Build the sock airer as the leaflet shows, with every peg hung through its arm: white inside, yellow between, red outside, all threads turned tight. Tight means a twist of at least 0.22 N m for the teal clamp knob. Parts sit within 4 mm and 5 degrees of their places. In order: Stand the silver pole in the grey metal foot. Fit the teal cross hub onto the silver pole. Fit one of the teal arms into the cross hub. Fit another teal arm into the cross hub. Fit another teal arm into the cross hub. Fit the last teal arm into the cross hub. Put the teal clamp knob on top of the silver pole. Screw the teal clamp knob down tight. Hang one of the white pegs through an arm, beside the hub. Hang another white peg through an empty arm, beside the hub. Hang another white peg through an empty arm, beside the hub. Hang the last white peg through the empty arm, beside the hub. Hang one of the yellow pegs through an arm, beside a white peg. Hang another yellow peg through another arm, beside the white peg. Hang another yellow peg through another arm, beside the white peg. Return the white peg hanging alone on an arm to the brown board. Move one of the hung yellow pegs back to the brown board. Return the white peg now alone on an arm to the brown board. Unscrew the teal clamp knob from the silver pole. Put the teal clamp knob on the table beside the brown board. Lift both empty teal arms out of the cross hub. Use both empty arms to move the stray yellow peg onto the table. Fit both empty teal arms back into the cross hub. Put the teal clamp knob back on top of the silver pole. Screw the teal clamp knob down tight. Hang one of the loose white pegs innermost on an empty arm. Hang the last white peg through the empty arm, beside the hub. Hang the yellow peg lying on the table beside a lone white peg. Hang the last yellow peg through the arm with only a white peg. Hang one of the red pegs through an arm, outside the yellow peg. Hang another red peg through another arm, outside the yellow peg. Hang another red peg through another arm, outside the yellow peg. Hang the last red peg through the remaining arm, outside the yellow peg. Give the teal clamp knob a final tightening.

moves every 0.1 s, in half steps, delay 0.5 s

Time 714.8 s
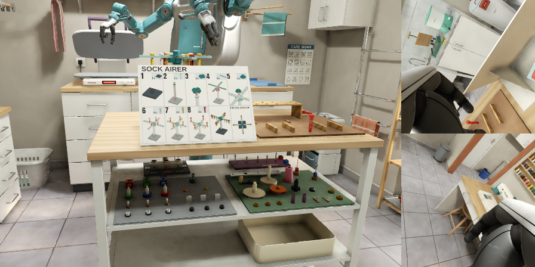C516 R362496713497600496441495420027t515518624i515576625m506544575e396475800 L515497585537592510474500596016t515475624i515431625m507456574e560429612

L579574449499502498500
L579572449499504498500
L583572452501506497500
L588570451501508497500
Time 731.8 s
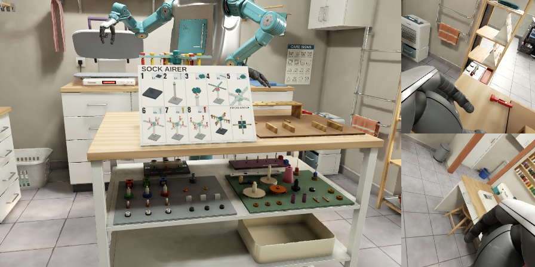C516 R362496713497600496441495420027t515518624i515576625m506544575e396475800 L589549649557556440437484424017t515476624i515430626m506457574e583473624

L597548512494534487500e516550567
L583542509495528489500e512544564
L568534508494522492500e510536561
L549526505497516495500e506528549
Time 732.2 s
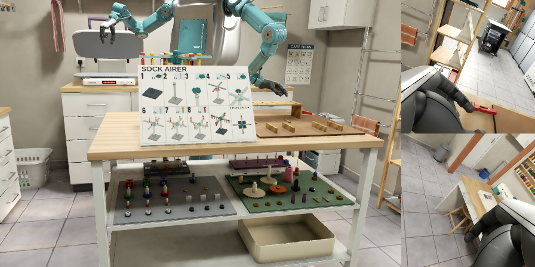C516 R362496713497600496441495420027t515518624i515576625m506544575e396475800 L613561651544547424416492446017t515476624i515430626m506457574e587484633

L533518502498510497500
L517510501499506498500
hold
hold
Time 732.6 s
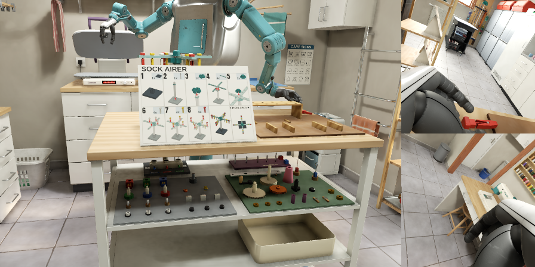C516 R362496713497600496441495420027t515518624i515576625m506544575e396475800 L632570652528539412405498469017t515476624i515430626m506457574e591495648

L500500500
hold
hold
hold
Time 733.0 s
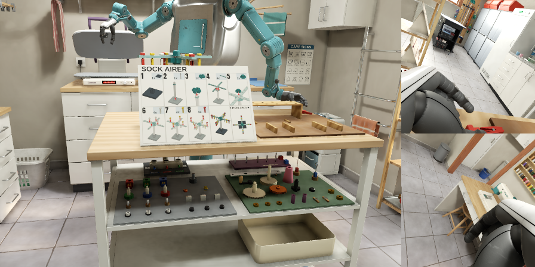C516 R362496713497600496441495420027t515518624i515576625m506544575e396475800 L638573653522537410403500476017t515476624i515430626m506457574e591500656

L506508491500498500500
L512518482499498503500
L511528483499498503500
L507534488
L504530495500498500500
L502522499
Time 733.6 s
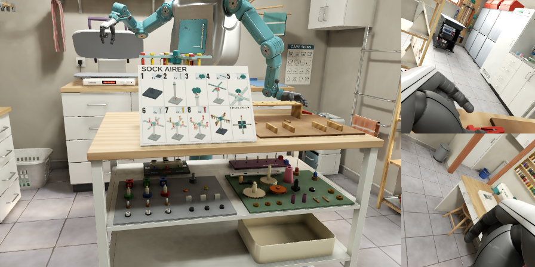C516 R362496713497600496441495420027t515518624i515576625m506544575e396475800 L638573653523537410403500475017t515476624i515430626m506457574e591500656

hold
L500504500
hold
Lt500495500i500507499
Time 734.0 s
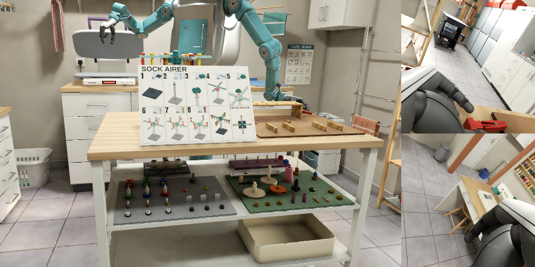C516 R362496713497600496441495420027t515518624i515576625m506544575e396475800 L640579650523537410403499474017t515476624i515430626m506457574e590502658

hold
Lt500495500
Lt500496500i500504500
Lt500496500i500504500
Lt500499500
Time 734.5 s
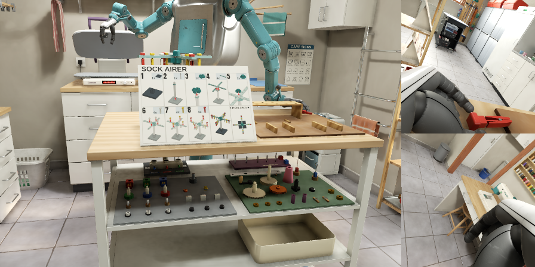C516 R362496713497600496441495420027t515518624i515576625m506544575e396475800 L640581650524537410404499474017t515476624i515431626m506457574e588504660

Lt500497499
Lt501493498i501506498m500500498
Lt501489497i502509497m500500497
Lt501490497m500500497
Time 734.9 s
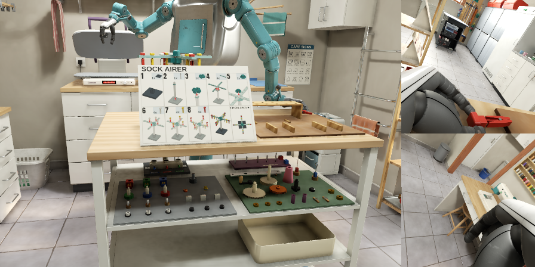C516 R362496713497600496441495420027t515518624i515576625m506544575e396475800 L640581650524537410404499474009t515470624i515437625m506457574e588504660

Lt500489497i501510497m500500497
Lm500500497
Lm500500497
Lt501490497m500500497
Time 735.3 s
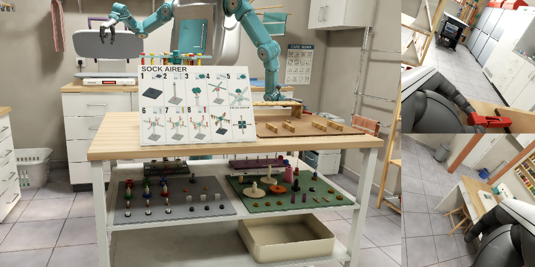C516 R362496713497600496441495420027t515518624i515576625m506544575e396475800 L640581650524537410404499474007t515470624i516439625m506456573e588504660

hold
L500496500m500500497
L500482500
L500464500501500502500
L501442504508500502500m500499497
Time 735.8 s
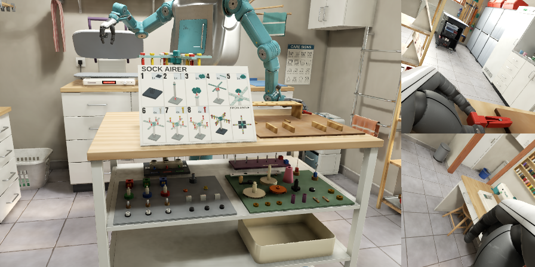C516 R362496713497600496441495420027t515518624i515576625m506544575e396475800 L640581650524537410404499474006t515469624i515439625m506456568e588504660

L497424509516500502500
L477416513528496505500e551404439
L453418510534490508500
L421430493529480507500
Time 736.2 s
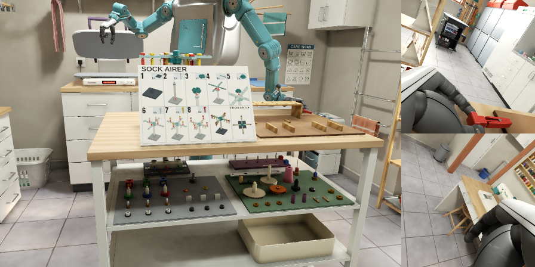C516 R362496713497600496441495420027t515518624i515576625m506544575e396475800 L640579650524537410404499474006t515469624i515439625m506456565e589503659

L394440475521472506500
L383444465517468508500
L383442465517468508500
L385440469521466510500
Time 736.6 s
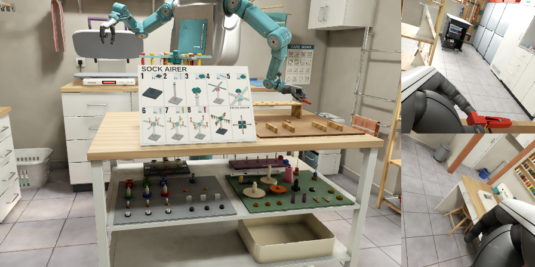C516 R362496713497600496441495420027t515518624i515576625m506544575e396475800 L637564652525551418404500471007t515469624i515439625m506455563e597488648

L386436473523464513500
L388432476523462516500
L390430480523460520500
L391428481523458523500
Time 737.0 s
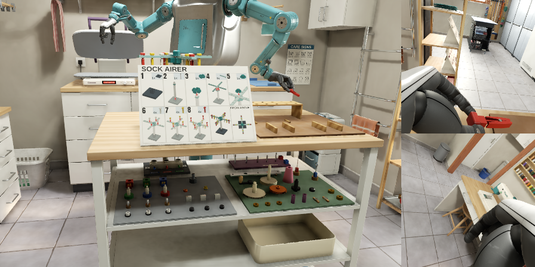C516 R362496713497600496441495420027t515518624i515576625m506544575e396475800 L616551648537565434413501452007t515469624i515439625m506455563e602469638

L392426483522456526500
L393426485520456530500
L395426484518456531500
L395428484517456532500
